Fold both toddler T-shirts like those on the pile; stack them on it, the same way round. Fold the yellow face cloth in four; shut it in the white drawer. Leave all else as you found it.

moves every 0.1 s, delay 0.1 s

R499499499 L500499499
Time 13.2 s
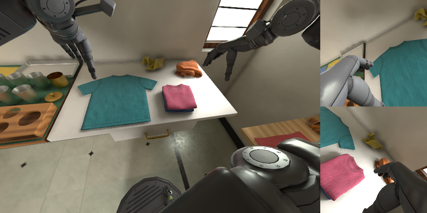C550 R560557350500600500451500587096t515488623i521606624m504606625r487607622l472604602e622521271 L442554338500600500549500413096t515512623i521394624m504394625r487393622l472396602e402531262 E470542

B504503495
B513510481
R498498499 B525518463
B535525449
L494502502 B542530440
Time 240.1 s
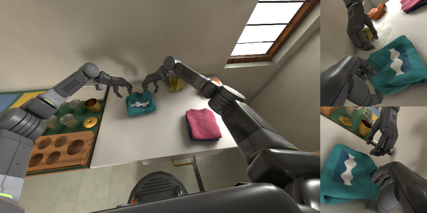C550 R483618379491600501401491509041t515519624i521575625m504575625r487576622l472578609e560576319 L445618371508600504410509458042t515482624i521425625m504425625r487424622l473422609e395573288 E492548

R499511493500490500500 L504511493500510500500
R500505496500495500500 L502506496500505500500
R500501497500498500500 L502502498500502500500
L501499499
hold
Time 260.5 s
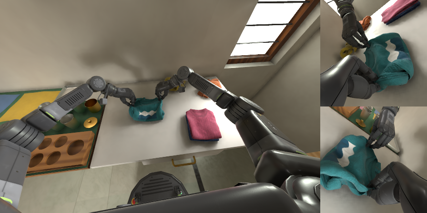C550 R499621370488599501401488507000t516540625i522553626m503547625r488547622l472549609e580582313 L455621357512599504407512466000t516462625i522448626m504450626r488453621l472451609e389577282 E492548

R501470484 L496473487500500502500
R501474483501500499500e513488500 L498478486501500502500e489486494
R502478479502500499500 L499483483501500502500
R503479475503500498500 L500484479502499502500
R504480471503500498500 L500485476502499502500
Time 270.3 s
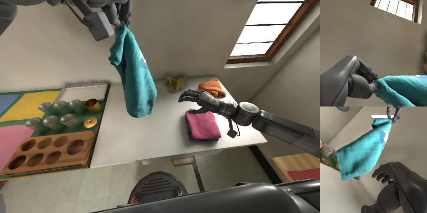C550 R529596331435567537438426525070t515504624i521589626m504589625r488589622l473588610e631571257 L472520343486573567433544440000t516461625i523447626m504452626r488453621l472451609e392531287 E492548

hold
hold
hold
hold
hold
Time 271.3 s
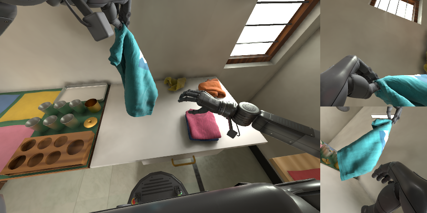C550 R529596331435567537438426525070t515504624i521589626m504589625r488589622l473588610e631571257 L472520343486573567433544440000t516461625i523447626m504452626r488453621l472451609e392531287 E492548

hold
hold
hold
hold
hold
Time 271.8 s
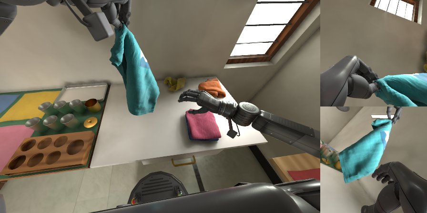C550 R529596331435567537438426525070t515504624i521589626m504589625r488589622l473588610e631571257 L472520343486573567433544440000t516461625i523447626m504452626r488453621l472451609e392531287 E492548

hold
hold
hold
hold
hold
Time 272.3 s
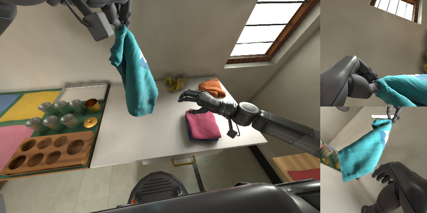C550 R529596331435567537438426525070t515504624i521589626m504589625r488589622l473588610e631571257 L472520343486573567433544440000t516461625i523447626m504452626r488453621l472451609e392531287 E492548

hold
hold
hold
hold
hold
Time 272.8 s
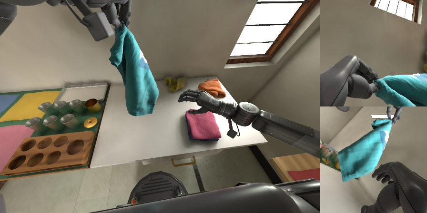C550 R529596331435567537438426525070t515504624i521589626m504589625r488589622l473588610e631571257 L472520343486573567433544440000t516461625i523447626m504452626r488453621l472451609e392531287 E492548

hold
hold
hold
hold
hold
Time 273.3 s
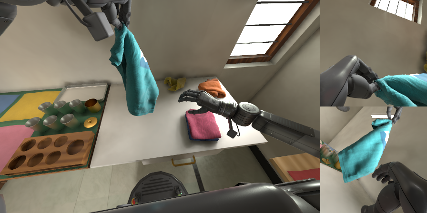C550 R529596331435567537438426525070t515504624i521589626m504589625r488589622l473588610e631571257 L472520343486573567433544440000t516461625i523447626m504452626r488453621l472451609e392531287 E492548

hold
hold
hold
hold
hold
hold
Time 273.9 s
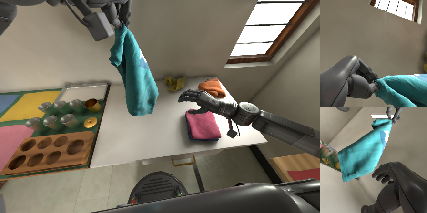C550 R529596331435567537438426525070t515504624i521589626m504589625r488589622l473588610e631571257 L472520343486573567433544440000t516461625i523447626m504452626r488453621l472451609e392531287 E492548

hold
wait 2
R498498503501499500500e499506501 L499499499499503500500
R498498506501498500500e497508505 L499499498498506500500
R498498510500497500500e496509509 L499500497498510500500
R498498513500497499500 L499500496497512500500
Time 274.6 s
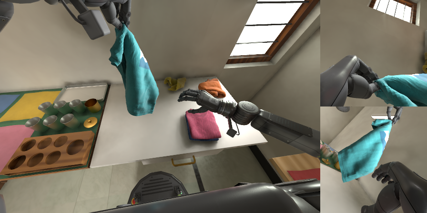C550 R529595333435566536438426524070t515504624i521589626m504589625r488589622l473588610e630573259 L472520343490574567430543442000t516461625i523447626m504452626r488453621l472451609e391532287 E492548

R497498515501497499500 L500500496496514500500
R497497515501496499500 L500499496496514500500
R497498514500496499500 L500500495496514500500
R497498514500496499500e492512513 L500500495496514500500
R497498514500496499500 L501500496496515500500
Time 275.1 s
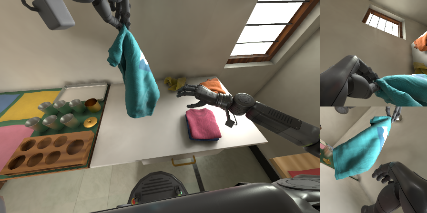C550 R528594340434567532435427519070t515504624i521589626m504589625r488589622l473588610e627577266 L473521341505578563418539458000t516460625i523447627m504452626r488453621l472451609e388536285 E492548

R498498515501496499500 L501500496496514500500
R498498515501497499500 L501500496497514500500
R497497514501497499500 L501500496497514501500
R497497514500496499500 L500500496496514501500
R498497514500496500500 L500499495496514500500
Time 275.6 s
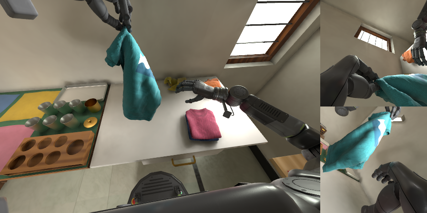C550 R527594347433568529433427514070t515504624i521589626m504589625r488589622l473588610e623582273 L475521339519582555410536477000t516460625i523446627m504452625r488453621l472451609e389540287 E492548

R498498514501496499500 L501500496496514500500
R497498514501496499500 L501500496496514500500
R497497514501496499500 L501500496496514501500
R497498514501497499500 L501500495496514501500
R498498514501497499500 L501500495496514501500
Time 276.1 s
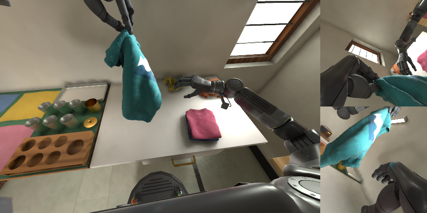C550 R526593355432569524431428509070t515504624i521589626m504589625r488589622l473588610e617585280 L476522337530585543406534497000t517460625i523446627m504452625r488453621l472451609e393543290 E492548

R498497513500496499500 L502500495496514500500
R498497513500496499500e489499516 L502499496496514500500
R497497513501496499500e489499516 L502499496497514500500
R498498511 L501500496497512501500
R498498507500498500500 L500500497498508501500
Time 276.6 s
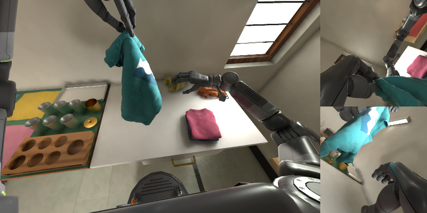C550 R525593362431569520430429503070t515504624i521589626m504589625r488589622l473588610e612586288 L477522335538588529408534518000t517460625i523446627m504452625r488453621l472451609e398544294 E492548

R498498503500499500500 L500499497499504500500
hold
hold
hold
hold
